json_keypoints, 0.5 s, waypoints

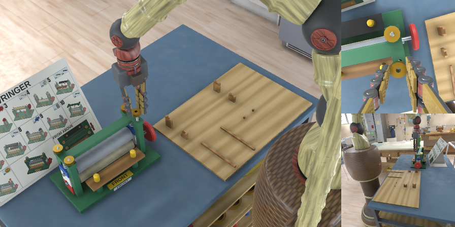R 597 163 1082, -1 0 -100, -23 -97 0, 27. Base. Camera -245 782 2110, 52 -47 -71, -70 -71 -4
{"arm": {"points": [598.0, 163.5, 1201.6, 602.5, 186.3, 1081.5, 591.8, 140.2, 1081.7]}, "base": [0.0, 0.0, 0.000]}

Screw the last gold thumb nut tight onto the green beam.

{"arm": {"points": [597.4, 162.9, 1197.2, 601.9, 181.8, 1077.1, 592.9, 143.4, 1077.2]}, "base": [-0.1, 0.0, 0.000]}
